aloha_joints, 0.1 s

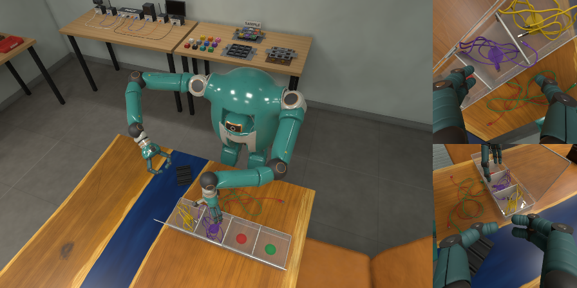R joints 46 93 -46 112 -48 38 -148, 455 -253 965, 32 71 -63, 91 -41 0, 20, tips 0 -19 130, 12 18 131, -12 18 131. L joints 79 20 -47 71 -119 104 -75, 531 17 894, 0 0 -100, -65 -76 0, 104, tips 0 62 146, 12 -60 147, -12 -60 147. Torso joints 470. Base. Camera 1057 302 2017, -60 -28 -75, -37 93 -4
[1.375, 0.348, -0.812, 1.231, -2.080, 1.812, -1.304, 0.83, 0.000, 0.062, 0.146, 0.012, -0.060, 0.147, -0.012, -0.060, 0.147, 0.794, 1.624, -0.800, 1.963, -0.835, 0.658, -2.584, 0.16, 0.000, -0.019, 0.130, 0.012, 0.018, 0.131, -0.012, 0.018, 0.131, 0.470, 0.000, 0.000, 0.000]

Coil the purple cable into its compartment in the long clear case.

[1.392, 0.361, -0.850, 1.233, -2.046, 1.787, -1.194, 0.70, 0.000, 0.056, 0.146, 0.012, -0.049, 0.147, -0.012, -0.048, 0.147, 0.795, 1.627, -0.798, 1.964, -0.833, 0.658, -2.584, 0.15, 0.000, -0.019, 0.130, 0.012, 0.018, 0.131, -0.012, 0.018, 0.131, 0.470, 0.000, 0.000, 0.000]
